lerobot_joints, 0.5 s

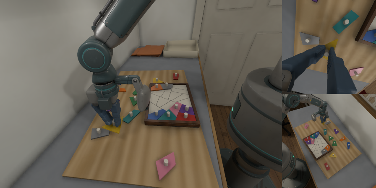R joints -42 48 85 0 46 -78, 506 423 82, 0 1 -100, -87 -49 -1, 12. Torso joints 174. Base. Camera 222 606 428, 52 -62 -59, -80 -59 -8
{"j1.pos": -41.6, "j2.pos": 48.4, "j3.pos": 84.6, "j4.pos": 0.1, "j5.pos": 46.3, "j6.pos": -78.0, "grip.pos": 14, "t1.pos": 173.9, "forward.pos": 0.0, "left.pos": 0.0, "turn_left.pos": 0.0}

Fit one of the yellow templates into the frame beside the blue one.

{"j1.pos": -32.7, "j2.pos": 37.8, "j3.pos": 107.2, "j4.pos": -0.8, "j5.pos": 36.0, "j6.pos": -121.2, "grip.pos": 10, "t1.pos": 173.9, "forward.pos": 0.1, "left.pos": -0.2, "turn_left.pos": 0.0}
